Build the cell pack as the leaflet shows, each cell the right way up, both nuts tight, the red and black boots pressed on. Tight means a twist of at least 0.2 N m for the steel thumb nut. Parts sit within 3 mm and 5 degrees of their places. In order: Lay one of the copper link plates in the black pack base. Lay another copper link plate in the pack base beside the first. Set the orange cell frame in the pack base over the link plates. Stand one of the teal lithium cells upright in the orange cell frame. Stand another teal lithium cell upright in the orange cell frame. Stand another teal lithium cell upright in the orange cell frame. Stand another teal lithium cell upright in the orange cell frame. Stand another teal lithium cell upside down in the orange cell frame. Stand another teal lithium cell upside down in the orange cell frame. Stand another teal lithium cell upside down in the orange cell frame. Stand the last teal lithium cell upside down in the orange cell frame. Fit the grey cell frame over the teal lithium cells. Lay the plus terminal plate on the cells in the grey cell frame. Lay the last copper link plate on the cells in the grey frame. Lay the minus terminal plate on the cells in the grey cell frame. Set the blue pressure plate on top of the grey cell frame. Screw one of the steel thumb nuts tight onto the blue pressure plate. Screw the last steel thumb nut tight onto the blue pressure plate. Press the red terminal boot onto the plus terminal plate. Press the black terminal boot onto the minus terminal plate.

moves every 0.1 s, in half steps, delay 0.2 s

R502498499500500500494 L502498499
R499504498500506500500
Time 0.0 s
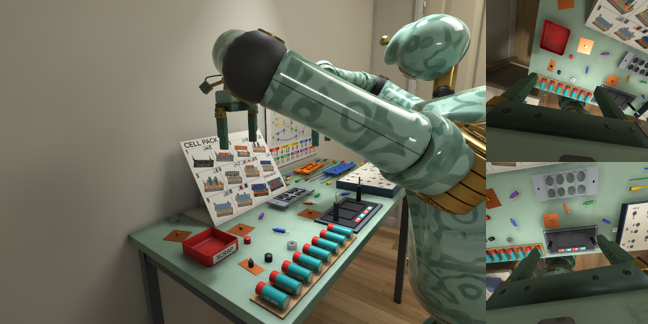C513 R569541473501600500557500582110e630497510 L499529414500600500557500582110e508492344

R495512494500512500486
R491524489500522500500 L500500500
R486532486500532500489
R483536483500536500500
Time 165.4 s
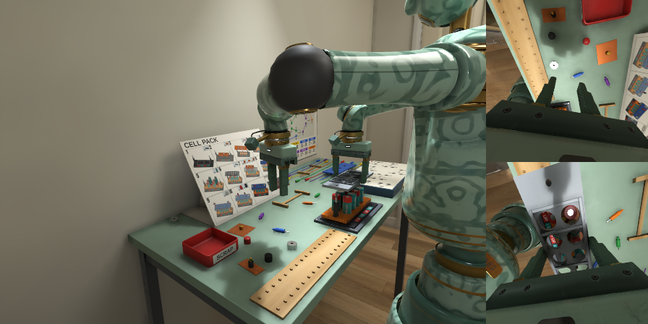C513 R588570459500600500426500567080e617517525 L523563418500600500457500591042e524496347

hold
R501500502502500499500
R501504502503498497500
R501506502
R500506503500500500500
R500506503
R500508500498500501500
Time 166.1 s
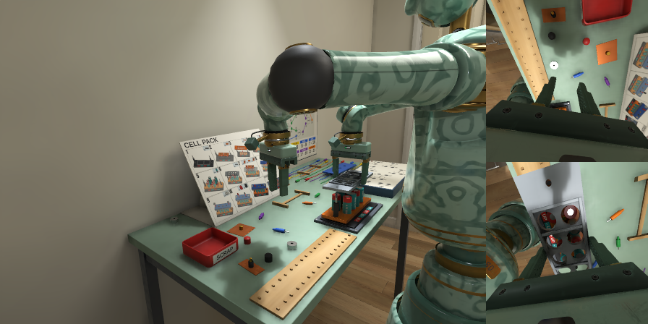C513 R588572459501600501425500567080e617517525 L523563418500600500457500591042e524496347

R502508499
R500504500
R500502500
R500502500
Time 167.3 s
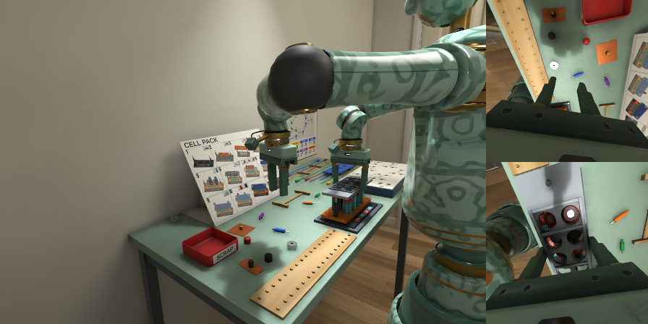C513 R588577459501600500425501567080e618520525 L523563418500600500457500591042e524496347

R502510499
R502510499
R500510500
R500508500
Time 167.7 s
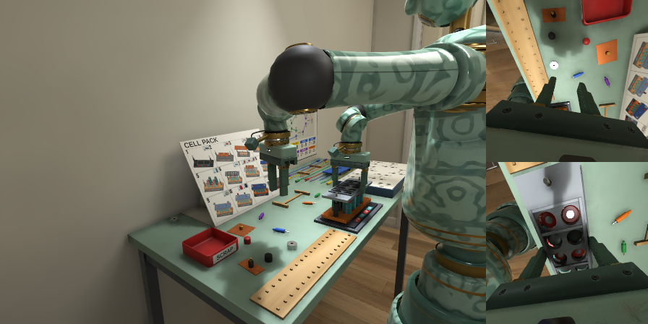C513 R588579459501600500426500567080e619522525 L523563418500600500457500591042e524496347

R502508499
R502506499
R501504502
hold
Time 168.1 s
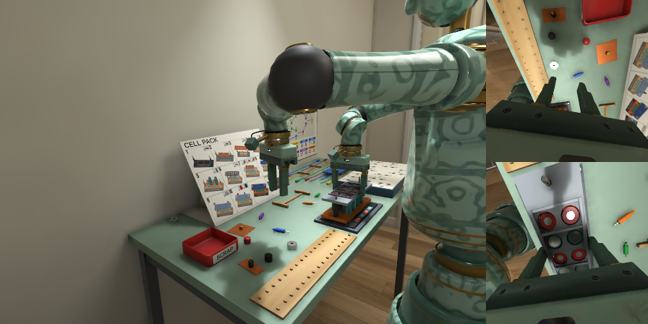C513 R588582459501600500426501567080e619523524 L523563418500600500457500591042e524496347

hold
hold
R502502499500500500512
hold
R500500500
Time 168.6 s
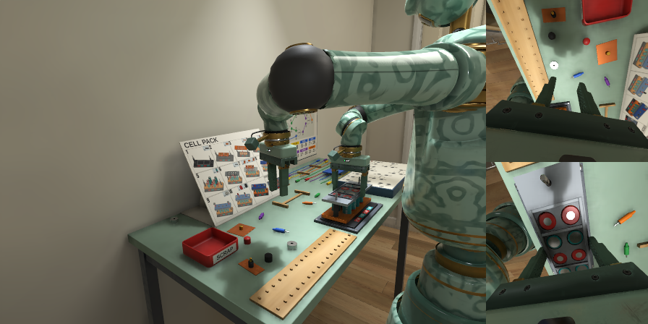C513 R588582459501600500426500567080e619523524 L523563418500600500457500591042e524496347

hold
R500486500
R500468500
R498460507501496502500
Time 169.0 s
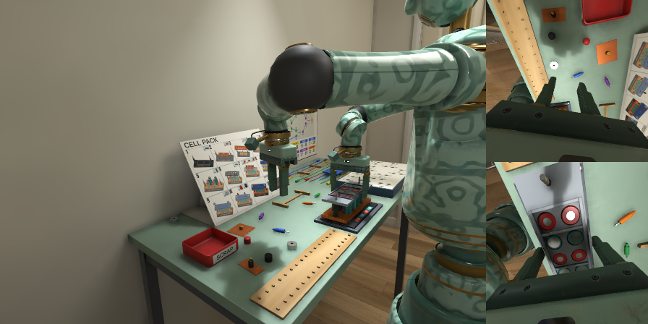C513 R588582459501600500426501567092e619523524 L523563418500600500457500591042e524496347

R493468516501490502500
R485482529504482502495
R476492543505472503500
R473498554505466506492
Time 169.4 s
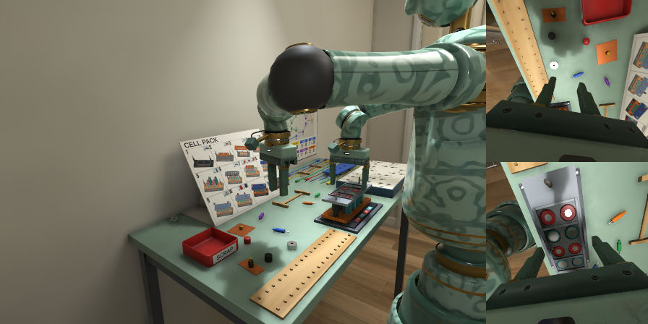C513 R587576461500600501423499564092e619519526 L523563418500600500457500591042e524496347

R469498560505464506500
R469498560507464505496
R468498561507462505500
R468498561507462505496
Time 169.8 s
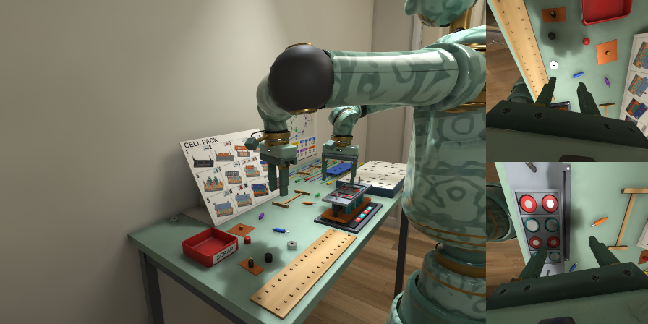C513 R582575470497600503412495548081e622513531 L523563418500600500457500591042e524496347

R469496563510462505500
R468496561510462505495
R467496560510462505500
R468498561510462505496
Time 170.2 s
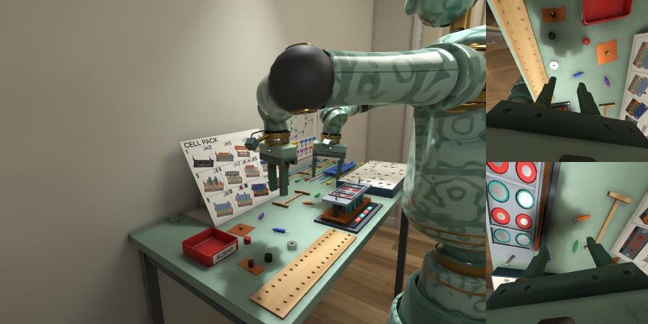C513 R575575485491599507402490518073e627508535 L523563418500600500457500591042e524496347

R468498561510462505500
R471498561510464502496
R469496560511464504500
R468496561511462504495e508480506
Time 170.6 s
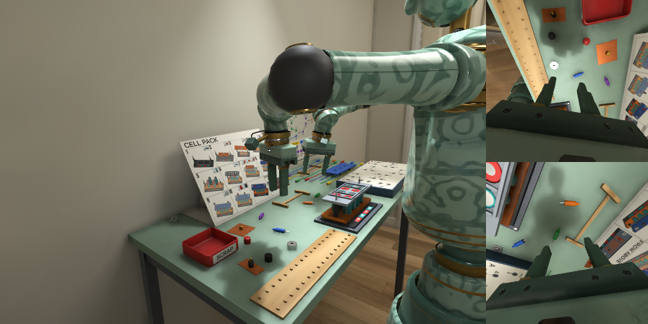C513 R568574498485598510402487489064e630504538 L523563418500600500457500591042e524496347

R468498561513462502500
R468496561513464502496
R469496560513464502500
R469496560513464502496
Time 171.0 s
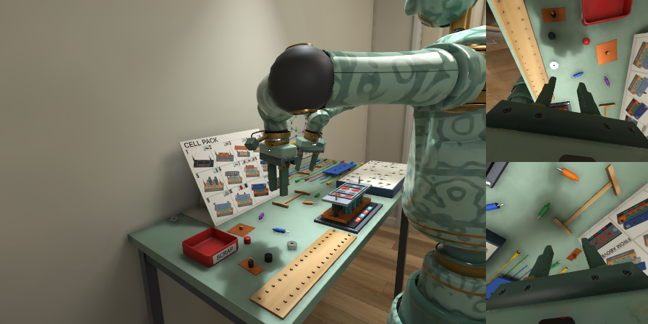C513 R561574511480597513409487461055e632501539 L523563418500600500457500591042e524496347

R468498561514464501500
R468498561515464503495
R468496558515464503500
R471500556514466501497
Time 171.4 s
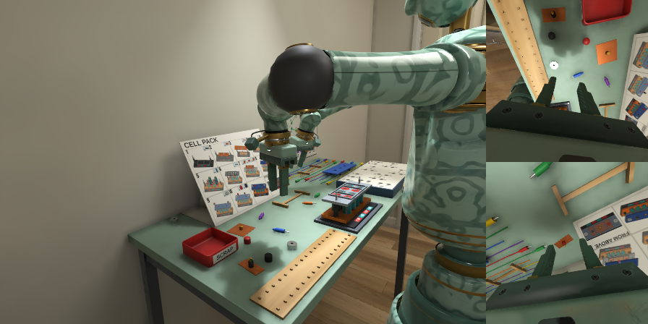C513 R554574525476596516422491438047e633500539 L523563418500600500457500591042e524496347

R473506552513468500500
R478522542511474501500
R485544529507482502500
R493554516504490502500
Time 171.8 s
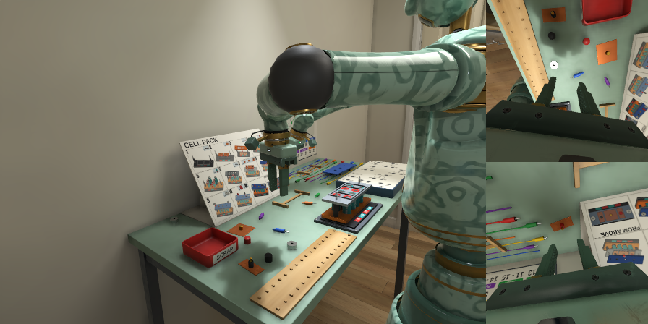C513 R548574537470594519441497419039e632500539 L523563418500600500457500591042e524496347

R498550507
R500534500
hold
hold
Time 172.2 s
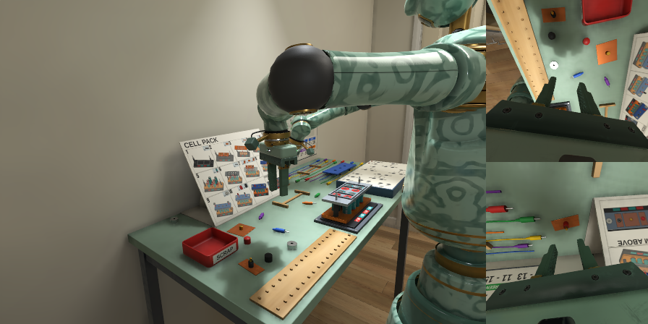C513 R545584541468593519448500414039e630506537 L523563418500600500457500591042e524496347

R502498499
hold
hold
R500518497500500500495
R498536494500498500493
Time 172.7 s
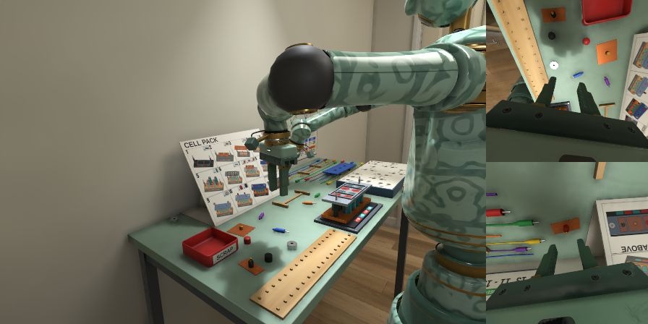C513 R545586541468593519448500414039e630508537 L523563418500600500457500591042e524496347

R499542496
R500536497
R502532499
R502526499
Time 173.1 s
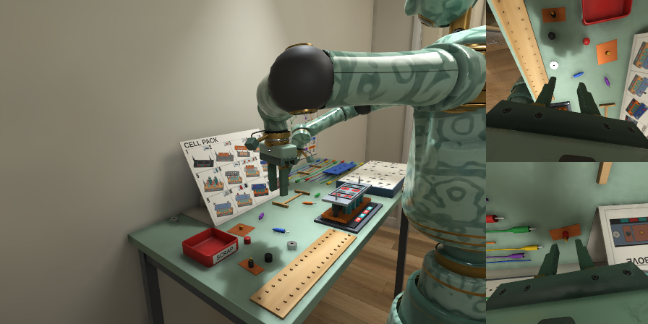C513 R545591540468593519449500414032e629511536 L523563418500600500457500591042e524496347

R500516500
R500504500500500500497
hold
R502498499
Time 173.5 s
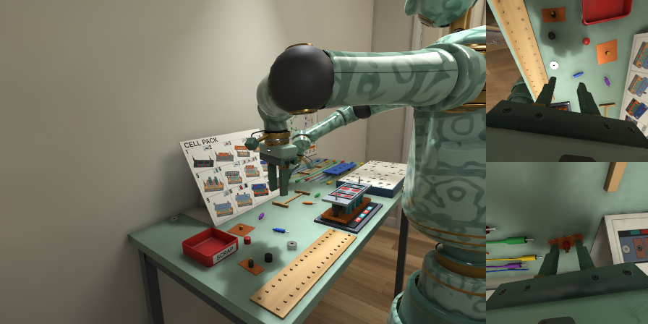C513 R545598540468593519449500414032e628515534 L523563418500600500457500591042e524496347

R502498499500500500471
hold
hold
hold
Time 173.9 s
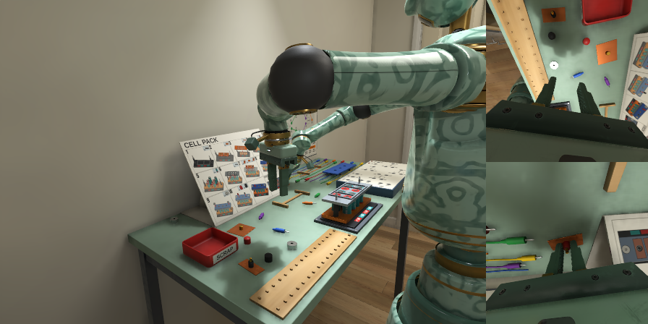C513 R545598540468593519449500414012e628515534 L523563418500600500457500591042e524496347

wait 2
R500476500
R502450499
R509426492
R521420482e521442522
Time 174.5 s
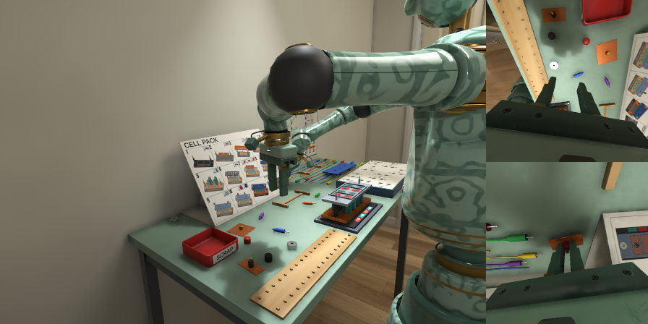C513 R545595540468593519449500414011e628514535 L523563418500600500457500591042e524496347

R538434465
R557458447
R571480429499496498500
R572490421499490498500
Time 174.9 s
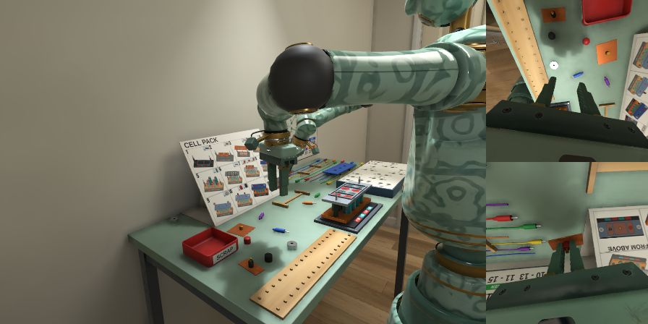C513 R549581536468593519449500414011e633503539 L523563418500600500457500591042e524496347

R558494417500480497500
R541494418499470496500
R528494421498464494500
R519492424498462494500
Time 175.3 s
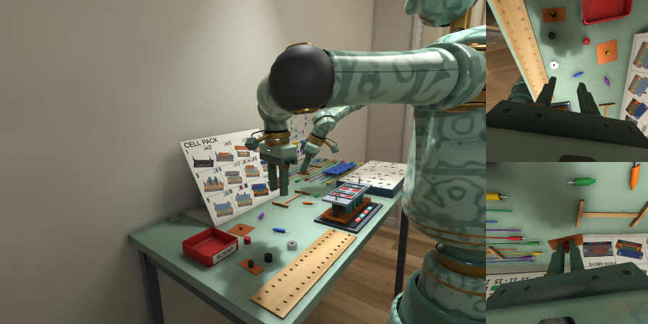C513 R564578518467593516458501409011e641500543 L523563418500600500457500591042e524496347

R515490425499462496500e479484491
R515488425499462496500
R516488423499460496500
R515490425497460497500
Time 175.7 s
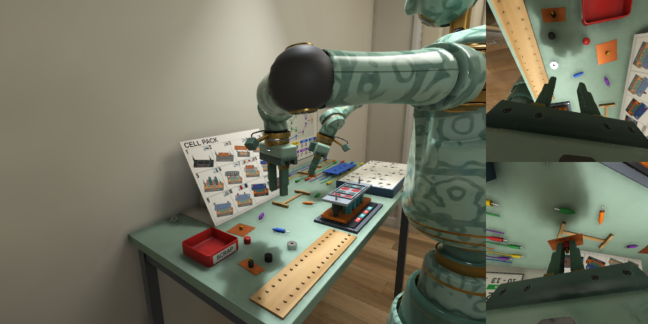C513 R567576502467594506485501401011e639498542 L523563418500600500457500591042e524496347

R516490426499460498500
R516490426499460498500
R516488426498462501500
R515488425498462501500
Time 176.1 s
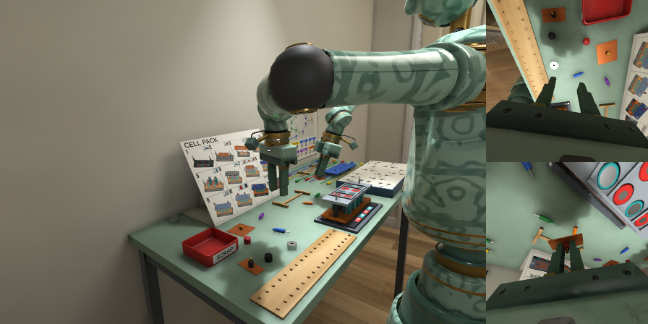C513 R570574488468595497511500401011e634496540 L523563418500600500457500591042e524496347

R516488426498462501500
R516488426497460503500
R516488426497460503500e468492477
R516490426498462504500e464492473
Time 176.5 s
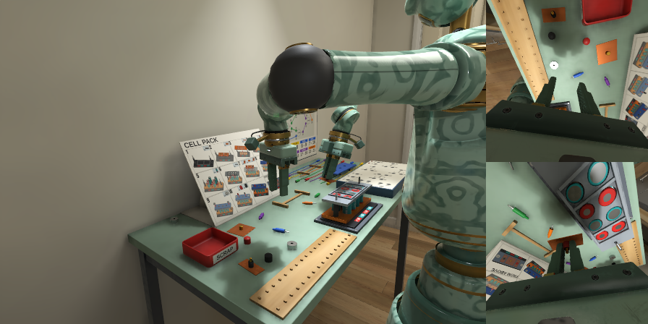C513 R574572471470594486541500409011e627495536 L523563418500600500457500591042e524496347

R516490429498464504500e466496472
R514490433495464504500e471498475
R511498448497472503500
R509508464498480501500
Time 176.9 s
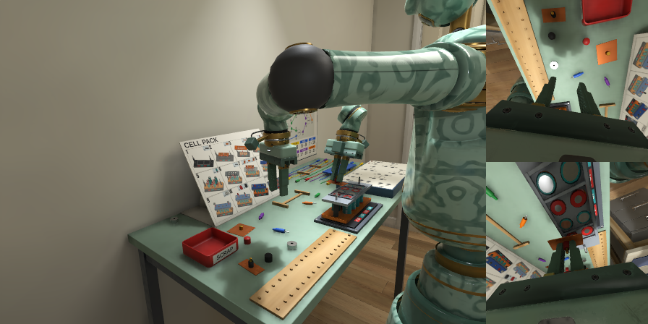C513 R577570455473593477565500424011e620493531 L523563418500600500457500591042e524496347

R504520481498490501500
R504528492
R502520499
R501508502
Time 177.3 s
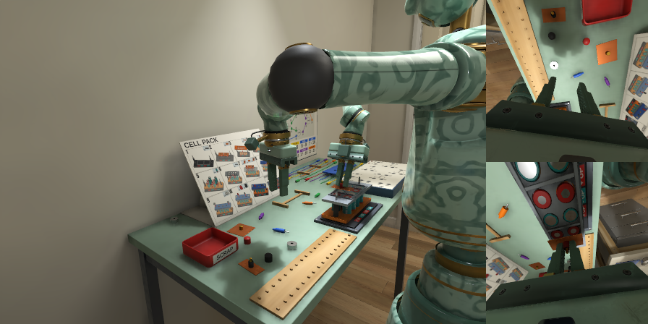C513 R578572449475593472574500433011e616495527 L523563418500600500457500591042e524496347

hold
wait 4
R502500499500498500500
R502502499497498500500
hold
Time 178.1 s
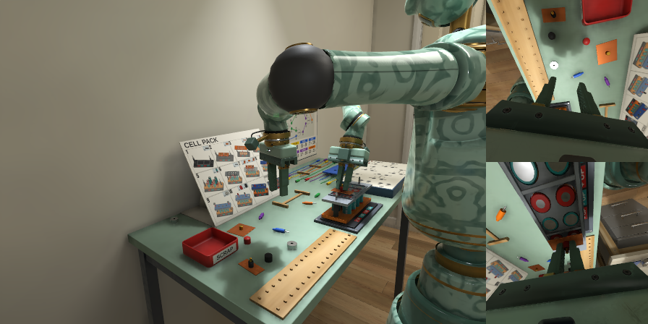C513 R578574449475593472574500433011e616497527 L523563418500600500457500591042e524496347

R501502502
R500504500
R500508500
R502508499
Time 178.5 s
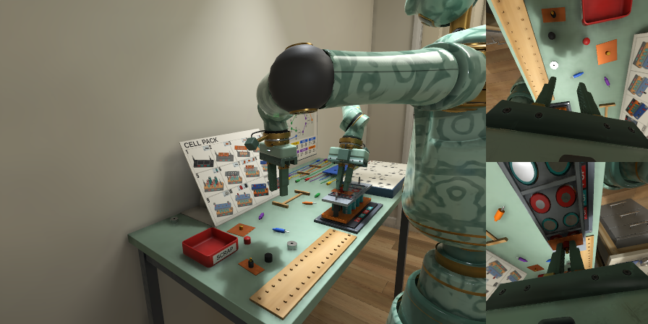C513 R578575449475592471575499433011e616498528 L523563418500600500457500591042e524496347

hold
R500502500501500502500
R500504500
hold
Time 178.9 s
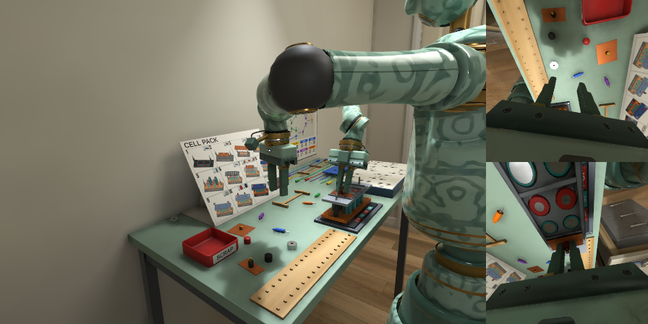C513 R578576448475592471575499433011e616499528 L523563418500600500457500591042e524496347

R500502500
R501504502
R503504500
R502504499
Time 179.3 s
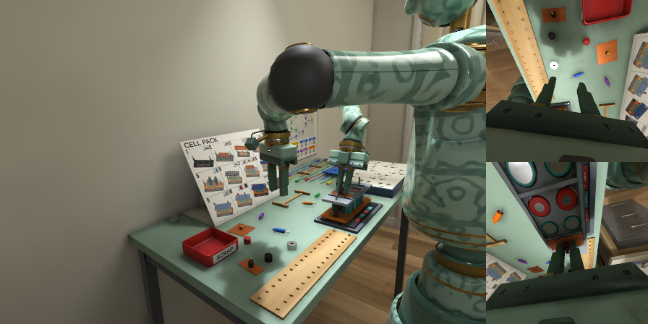C513 R578577449475592471575500433011e616499527 L523563418500600500457500591042e524496347

hold
R500498500
hold
hold
R502500499
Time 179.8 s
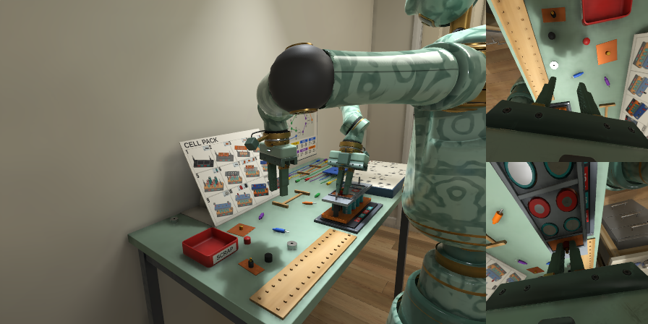C513 R578578449475592471575500433011e616500527 L523563418500600500457500591042e524496347

hold
hold
R500500500500500500513
hold
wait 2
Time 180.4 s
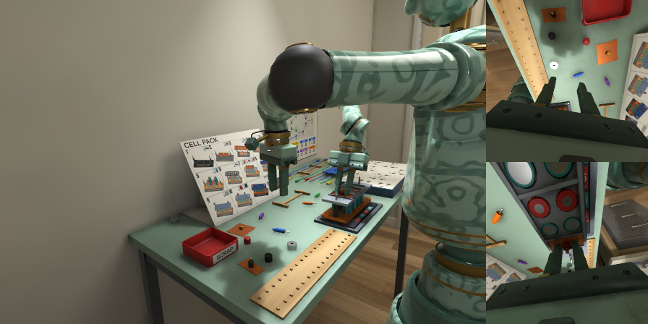C513 R578578449475592471575500433024e616500527 L523563418500600500457500591042e524496347

R503496500 L500500500
R503480500 L489508509500508500500
R503464503 L473518520500516500497
R504462517502500499500 L456532532500524500500
R511470535505500496500 L444540542501532502500
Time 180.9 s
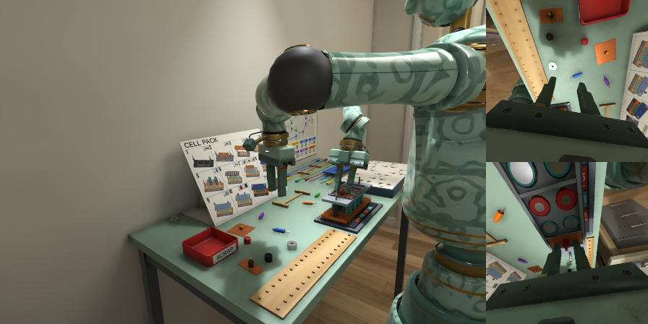C513 R578575449475592471575500433024e616499528 L522564419501600500461501592042e524497348

R518480561508500494500 L438546547501536502500
R526488583509500492500 L433548548501538502500
R532492596508500491500 L435546547501538502500
R533492601509500489500e572464539 L439544546503534503497
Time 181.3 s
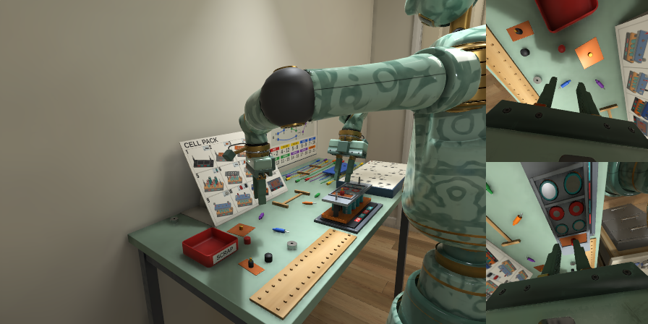C513 R580570456477594474575500433024e621492532 L511572427501600499480501598039e522502358

R534492602512500490500 L452544536503528503500
R535490604512500490500 L464544525501520502500
R535492604512500490500 L480542514501512502500
R534492605512500490500 L492538506
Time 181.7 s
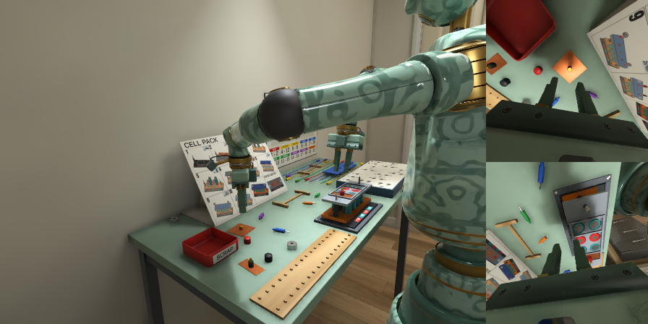C513 R588568480484597482574499433024e637485540 L498583437501600500506500600036e522509370

R534490605512500490500 L500524500
R532490606512500490500e570496514
R532490606512500490500e568510516
R535490607512500490500e564516511
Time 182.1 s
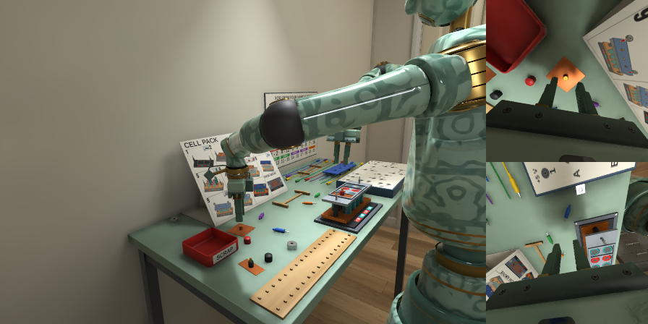C513 R595566502491599489574499433024e653481545 L496590438500600500510500599036e522514374

R533490601514500488500e552508506
R529492590514500488500e535508504 L500500500
R522494570
R514496548506500498500
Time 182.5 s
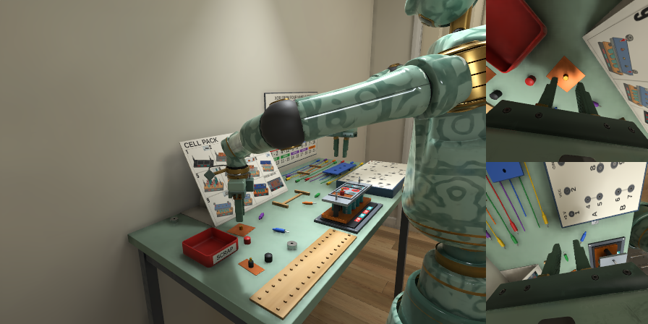C513 R603564523498600497575499433024e667483547 L496590438500600500510500599036e522514374

R508498525
hold
hold
hold
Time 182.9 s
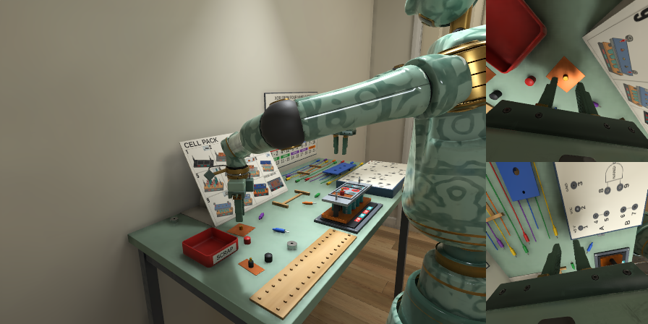C513 R605563531500600500575500433024e672484547 L496590438500600500510500600036e522514374

L502512496500498500497
L502526496
L502532496
L500528497501500502495
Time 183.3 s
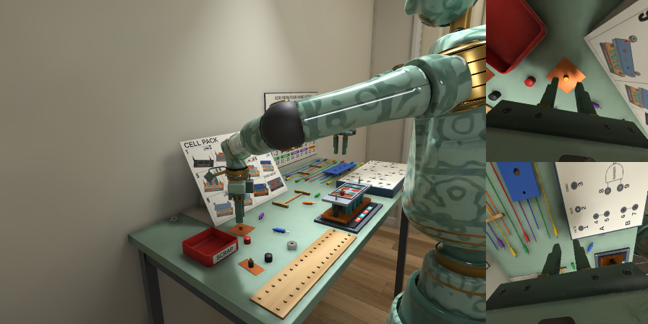C513 R605563531500600500575500433024e672484547 L496592438500600500509500600033e523515374

L500524497
L502518499
L500510500
hold
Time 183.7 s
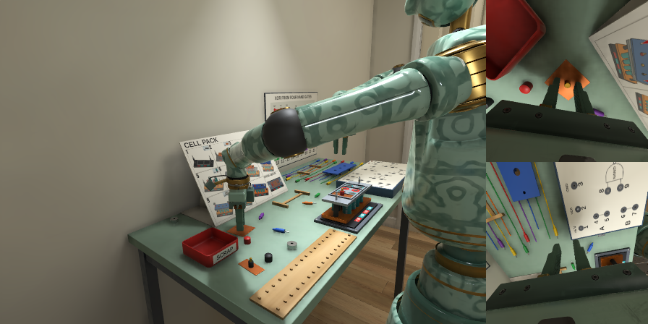C513 R605563531500600500575500433024e672484547 L496598437500600500509500600028e523518374

hold
L503498500500500500472
hold
hold
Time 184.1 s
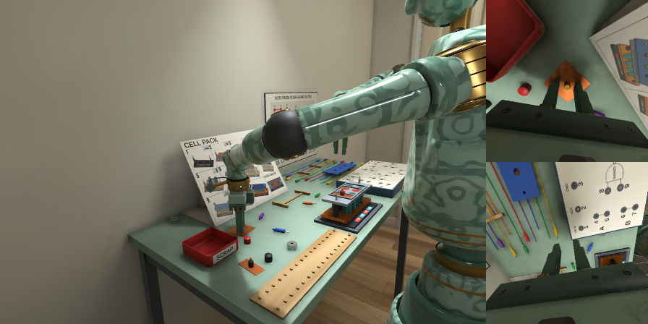C513 R605563531500600500575500433024e672484547 L496599437500600500509500600028e524519375

hold
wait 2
L503476500
L508452501
L529436507500502500500
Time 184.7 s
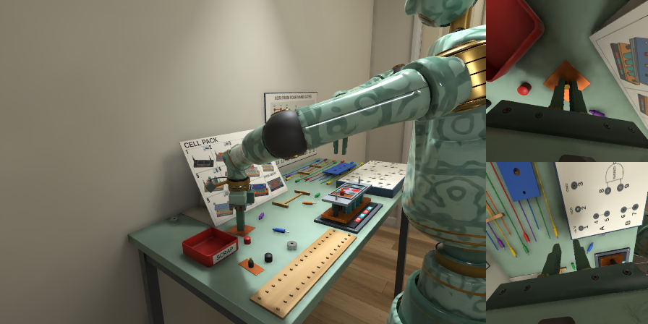C513 R605564531500600500575500433024e672484547 L497598437500600500509500600011e524519375

L554434512
L581446518499502498500
L597462522499504498500
L608470526499504498500
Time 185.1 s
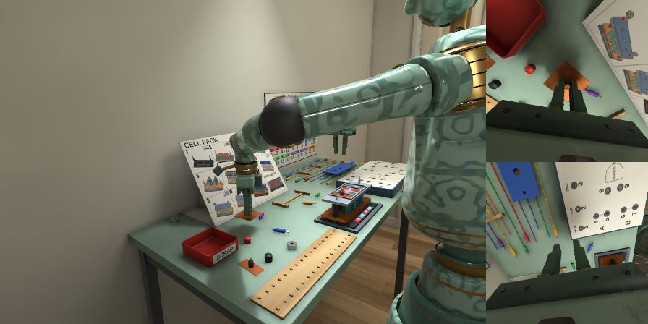C513 R605563531500600500575500433024e672484547 L504585439499600501510499600011e522513372

L613470528499504498500
L611472526499504498500
L611472526499504498500
L611472526499504498500
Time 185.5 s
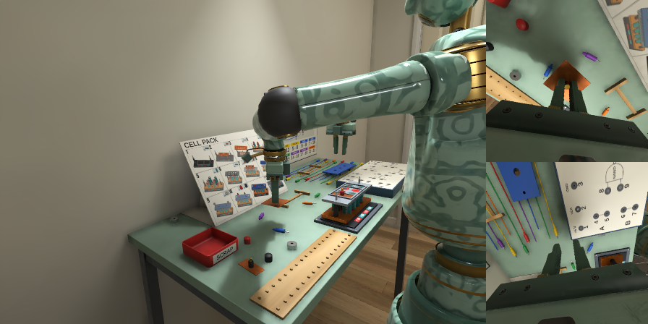C513 R605564531500600500575500433024e672484547 L527579445499600500513500599011e521508374

L611472526499504498500
L608470526500504500500
L608470526500506500500
L608472526499506498500
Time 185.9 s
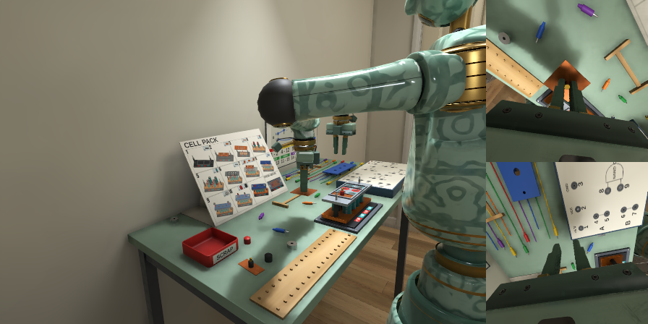C513 R605564531500600500575500433024e672484547 L550573450499600500516500599011e522504384

L608472526500508497500
L603478526
L593486523
L570510517500500500500
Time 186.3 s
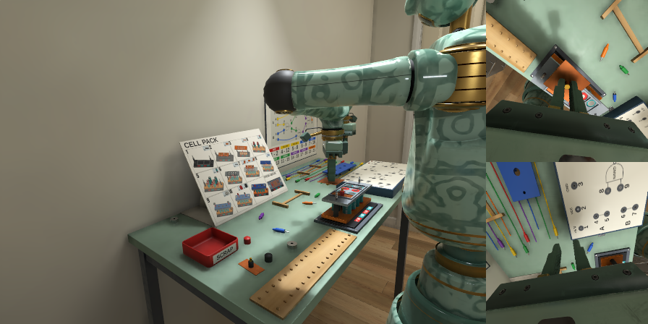C513 R605564531500600500575500433024e672484547 L573567456500600500520500598011e526499400

L544534512
L522546505
R500498500 L508540501
L502522499
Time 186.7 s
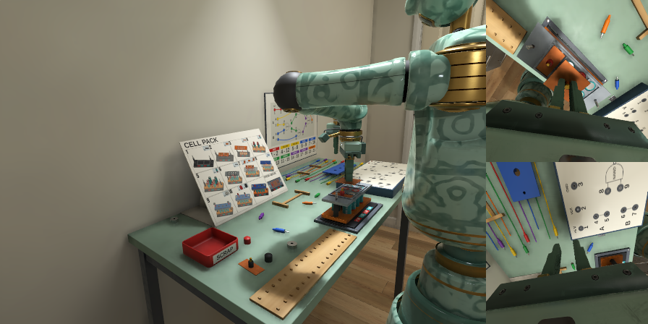C513 R605564531500600500575500433024e672484547 L586571459500600500521501598011e533499413

L502508499
hold
L500498500
hold
